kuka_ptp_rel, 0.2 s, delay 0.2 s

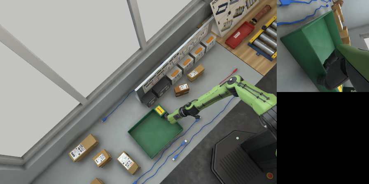R joints -22 43 75 -15 11, 343 -550 39, 8 -54 -84, 99 14 1, 0, tips 15 34 124, 22 47 125, 5 48 124, -13 48 122. Torso joints 875. Base. Camera 533 -216 1621, -7 -36 -93, -82 56 -15

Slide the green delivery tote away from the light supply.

PTP_REL {A1 3.20, A2 -1.56, A3 -1.80, A4 -0.47, A5 -2.59}
